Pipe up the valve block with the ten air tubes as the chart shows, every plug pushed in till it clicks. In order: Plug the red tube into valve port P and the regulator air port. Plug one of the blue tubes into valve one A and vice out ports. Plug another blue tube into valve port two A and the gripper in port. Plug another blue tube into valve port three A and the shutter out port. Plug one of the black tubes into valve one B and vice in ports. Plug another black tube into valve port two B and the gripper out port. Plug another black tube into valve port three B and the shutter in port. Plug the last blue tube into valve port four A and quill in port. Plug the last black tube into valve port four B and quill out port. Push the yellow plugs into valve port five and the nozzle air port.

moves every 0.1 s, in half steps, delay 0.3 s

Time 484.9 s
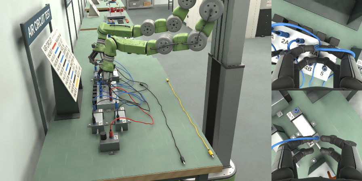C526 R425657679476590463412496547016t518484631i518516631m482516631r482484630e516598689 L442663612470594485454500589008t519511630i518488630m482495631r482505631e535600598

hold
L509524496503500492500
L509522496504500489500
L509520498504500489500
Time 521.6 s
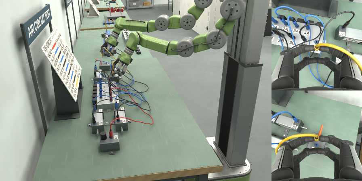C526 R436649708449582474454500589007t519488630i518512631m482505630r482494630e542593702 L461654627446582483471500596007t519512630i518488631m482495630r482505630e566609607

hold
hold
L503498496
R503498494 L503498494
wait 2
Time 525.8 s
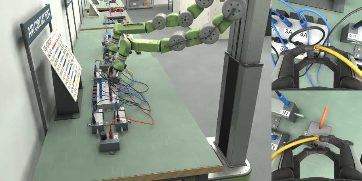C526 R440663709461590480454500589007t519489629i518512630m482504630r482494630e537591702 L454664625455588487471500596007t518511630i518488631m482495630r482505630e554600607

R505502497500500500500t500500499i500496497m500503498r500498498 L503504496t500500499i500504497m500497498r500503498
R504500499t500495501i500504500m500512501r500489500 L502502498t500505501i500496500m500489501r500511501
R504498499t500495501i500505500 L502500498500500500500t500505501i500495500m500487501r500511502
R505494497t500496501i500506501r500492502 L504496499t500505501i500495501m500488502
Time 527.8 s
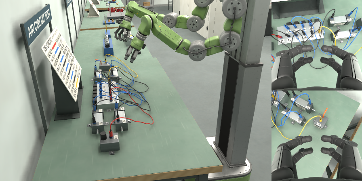C526 R466628723462587470438500578020t518482631i518518631m482518631r482482631e556591707 L482628617450586505507498600020t518518631i518482631m482482631r482518631e579611596

hold
hold
hold
R502498498 L502498498
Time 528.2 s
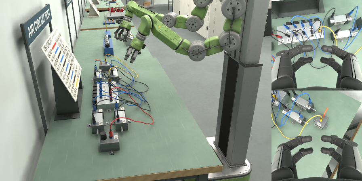C526 R466628723463588469437501578020t518482631i518518631m482518631r482482631e556591708 L482628617451587505507498600020t518518631i518482631m482482631r482518631e579611595

hold
hold
hold
hold
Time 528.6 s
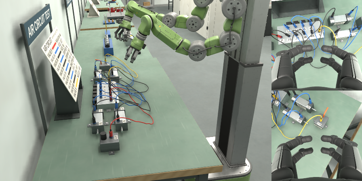C526 R466628723463588469437501578020t518482631i518518631m482518631r482482631e556590708 L483628617450587505507498600020t518518631i518482631m482482631r482518631e579611595

hold
hold
hold
hold
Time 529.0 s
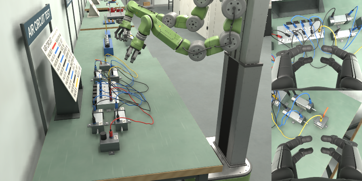C526 R466628723463588469437501578020t518482631i518518631m482518631r482482631e556590708 L483628617451587505507498600020t518518631i518482631m482482631r482518631e579611595

hold
hold
hold
hold
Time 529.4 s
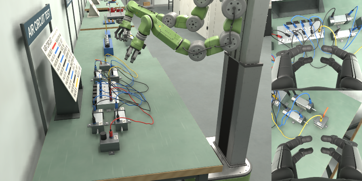C526 R466628723463588469437501578020t518482631i518518631m482518631r482482631e556590708 L483628617451587505507498600020t518518631i518482631m482482631r482518631e579611595

done
